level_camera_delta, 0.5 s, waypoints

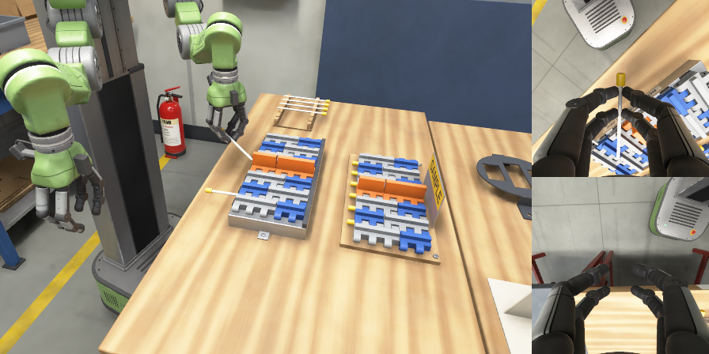R -329 462 517, 0 100 0, 24 0 97, 31, tips 19 -24 147, 18 24 147, -18 23 147, -18 -24 146. L -85 477 860, 1 100 1, 85 -1 52, 2, tips 19 9 146, 18 -9 146, -18 -9 147, -18 8 147. Base. Camera 1434, 2 58 82, 100 -3 0

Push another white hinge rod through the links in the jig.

R500500500500500500499i500499500m500500500r500501500 L433513426499428501498t500495498i500507497m500508497r500492497 B500500500
